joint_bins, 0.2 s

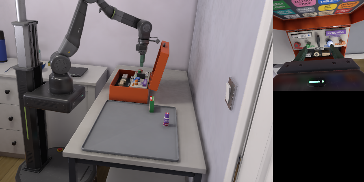R joints -30 30 80 0 70 24, 523 195 1040, 0 1 -100, 10 -99 -1, 80. Torso joints 457. Camera 800 -1412 1511, -17 91 -38, 98 21 6

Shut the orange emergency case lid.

129 121 110 128 154 128 193 128
